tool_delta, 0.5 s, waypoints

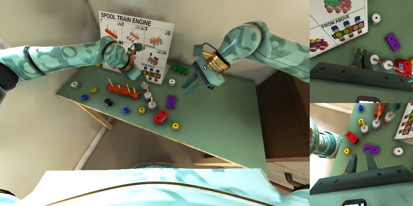R 127 329 256, -50 86 -10, -19 1 98, 27. L -59 393 379, 42 87 25, 52 0 -85, 6. Base. Camera 488, 0 86 51, 100 0 0

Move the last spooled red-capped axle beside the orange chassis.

R500500500 L493499511499501500521 B500500500
